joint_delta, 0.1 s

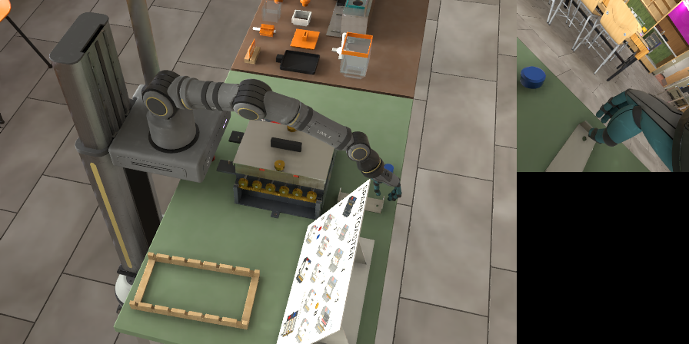R joints 8 70 18 55 -33 24 20, 687 25 50, -6 0 -100, 100 0 -6, 21, tips 13 23 104, 18 56 105, 4 56 106. Torso joints 586. Base. Camera 665 -1107 1458, -19 61 -77, 96 27 -3

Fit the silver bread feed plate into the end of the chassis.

R501503501496500499497501t500500500m500500500 B500500500
